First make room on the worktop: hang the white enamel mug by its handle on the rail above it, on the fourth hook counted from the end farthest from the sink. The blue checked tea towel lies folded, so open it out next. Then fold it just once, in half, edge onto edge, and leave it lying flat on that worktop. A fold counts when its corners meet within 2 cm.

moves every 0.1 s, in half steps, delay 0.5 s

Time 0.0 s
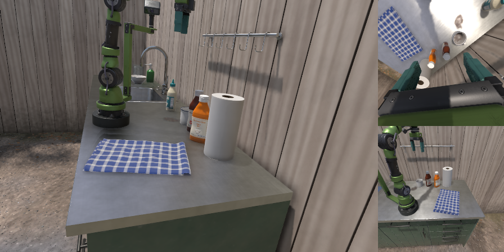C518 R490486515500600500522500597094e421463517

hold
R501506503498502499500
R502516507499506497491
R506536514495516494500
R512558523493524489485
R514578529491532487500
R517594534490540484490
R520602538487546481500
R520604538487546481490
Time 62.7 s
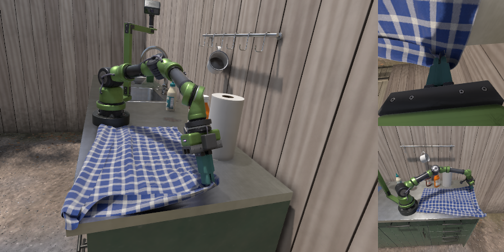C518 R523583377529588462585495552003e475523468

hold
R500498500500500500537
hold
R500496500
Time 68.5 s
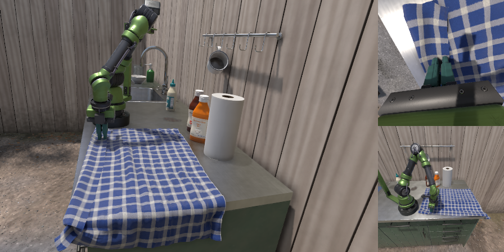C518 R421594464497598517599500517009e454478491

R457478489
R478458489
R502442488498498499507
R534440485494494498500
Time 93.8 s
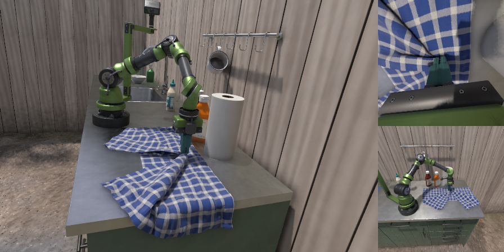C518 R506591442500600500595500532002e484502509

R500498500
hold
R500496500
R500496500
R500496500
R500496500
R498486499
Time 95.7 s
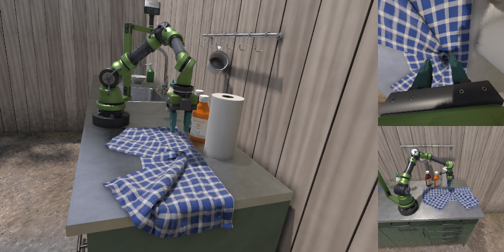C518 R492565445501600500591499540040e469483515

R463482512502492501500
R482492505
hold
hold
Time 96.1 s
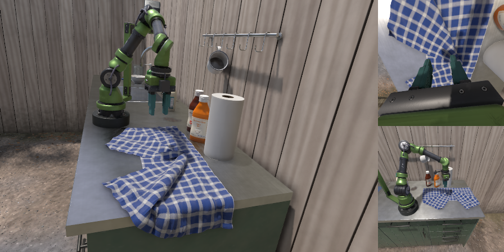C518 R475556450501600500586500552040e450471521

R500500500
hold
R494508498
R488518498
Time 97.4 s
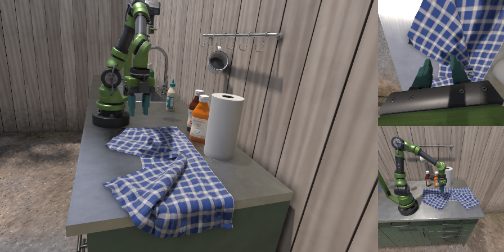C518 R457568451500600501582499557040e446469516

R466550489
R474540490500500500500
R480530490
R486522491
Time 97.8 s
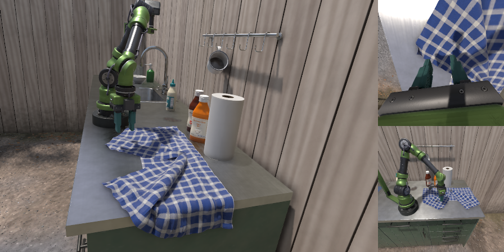C518 R447582450500600501582500557040e451472505

R490518493
R493512496
hold
R500506500500500500494
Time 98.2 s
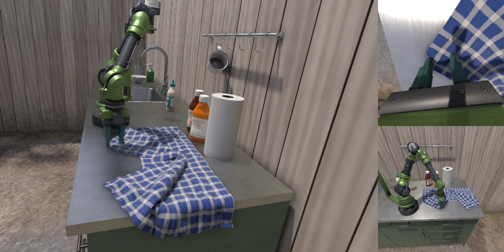C518 R440592447500600500582500557040e454476496

hold
hold
hold
R501506503502500501494
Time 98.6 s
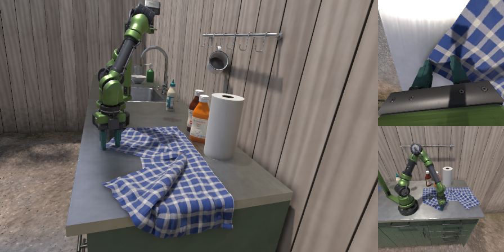C518 R438595446500600500582500557040e454477493

hold
R501506503500500500494
hold
R501506504501500498494
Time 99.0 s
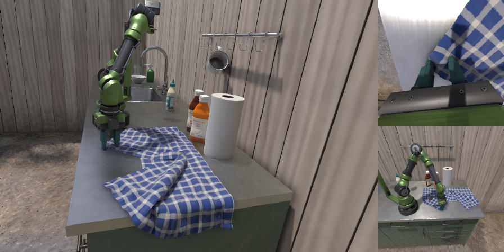C518 R438595446500600500582500557034e454477493

hold
R501506503502500501494
hold
R501506503500500500496
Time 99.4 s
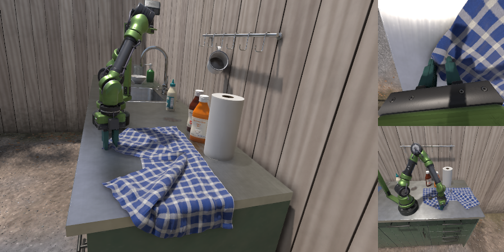C518 R438595446500600499582501557023e454477493

hold
R501506504502500501497
hold
hold
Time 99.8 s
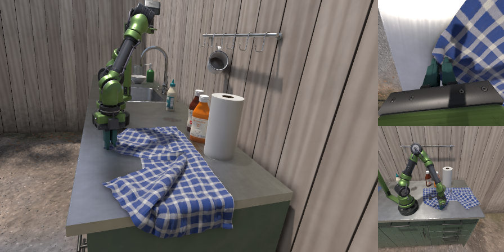C518 R438595446500600500582500557011e454477493

hold
hold
hold
R505496506
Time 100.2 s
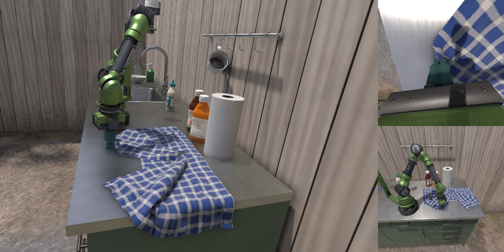C518 R438595446500600500582500557003e454477493

R510482509
R517460514
R523444520500498500500e481472563
R528434530500492500500e464468575
R531434541500488500500
R533448548502486501500e427466559
R533464548504484501500e416472535
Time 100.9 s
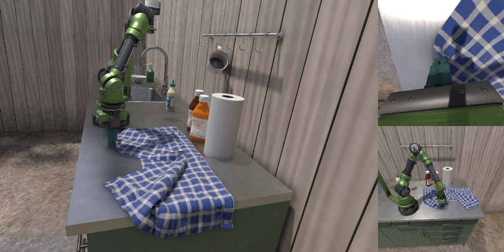C518 R440589448500600500582500558003e453475498

R533470548504484501500e400476511
R532478545503486503500e386482482
R529486542503488503500e387494453
R528486538503490503500
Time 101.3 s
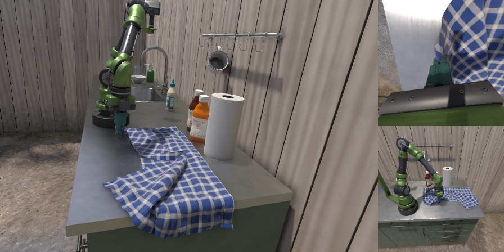C518 R446577456500600500577500564003e441467513

R531484537502490501500
R541488550502486501500
R552492568502482501500
R560502577500480500500
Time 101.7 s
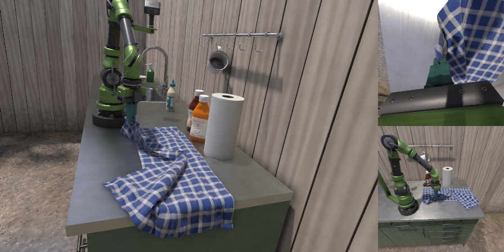C518 R453572466498600502570500572003e418463510

R562512578499478497500
R562524578499480496500
R561534575499480496500
R558546570497482495500
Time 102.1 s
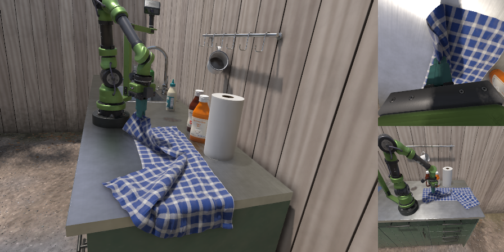C518 R463570477496600503562500579003e413464508

R553554567499486496500
R547560558501490496500
R542562548501492498500
R530552532
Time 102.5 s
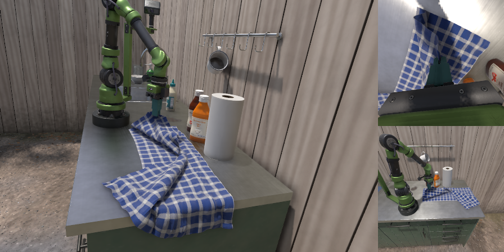C518 R477575495498600500547501588003e425464516

R516536515501498498500
R506518506
hold
hold
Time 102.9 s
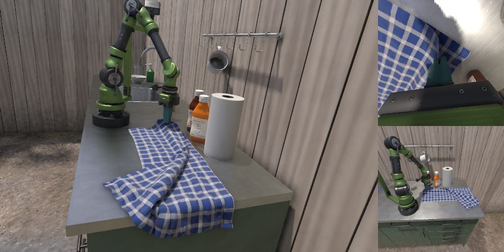C518 R486587507499600500541500591003e443469529

R501498498500500500531
R501496498
hold
R500496500
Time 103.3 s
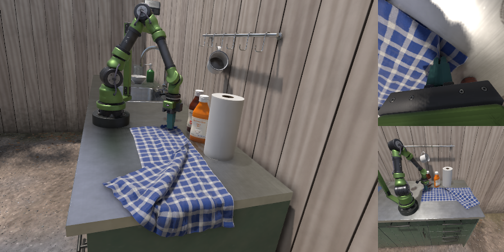C518 R488592509500600500541500591003e448471531

hold
R500496500
R499488497
R496478492
R491462481
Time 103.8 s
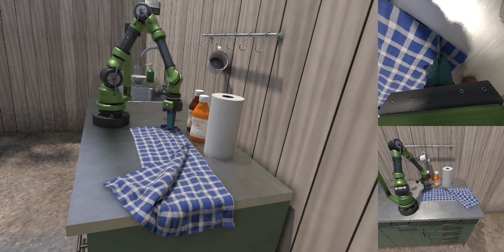C518 R488591509500600500541500591018e448471531

R487454469500500500494
R482470457
R476492449e492496485
R480502456
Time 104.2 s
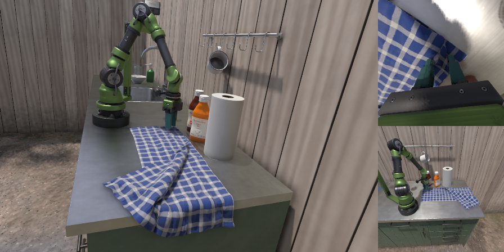C518 R488588508500600500541500591034e445470530

R488504471500500500494
R494502486498500499494
R497502495497500501494
R500500500500500500494
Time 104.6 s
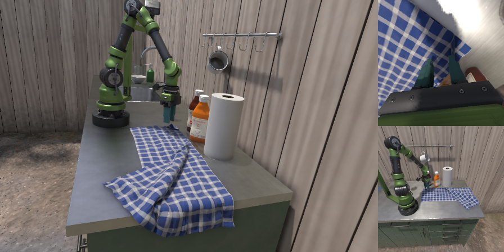C518 R484582499500600500541499591030e439467525

R500500500500500500494
R500500500500500500494
hold
hold
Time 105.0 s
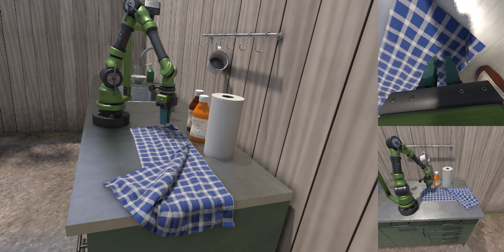C518 R482582495500600500541500591018e439467524

R503508509
R509520519
R513534531
R515542538
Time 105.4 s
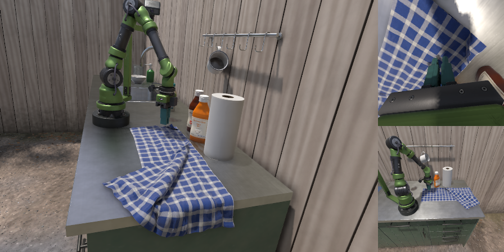C518 R482582495500600500540500591009e439467524

R515540538
R517530534
R518518537
R520508544
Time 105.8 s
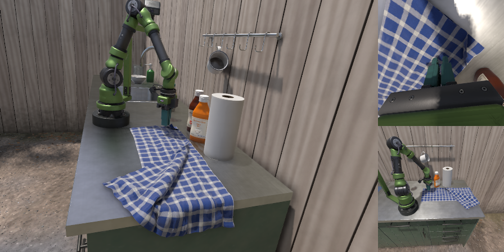C518 R484587499500600500541500591009e444469526

R521502548
R521500548
R521500548
R521498546
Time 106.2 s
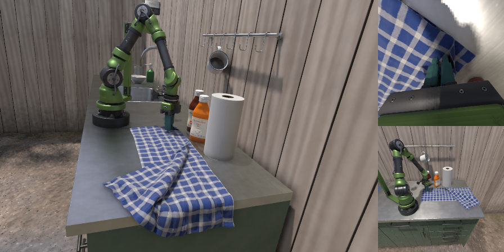C518 R488593507500600500541500591009e450472531

R515484538
R507470525e474486496
R498454506500498500500e461474469
R490444486500496500513e453468450
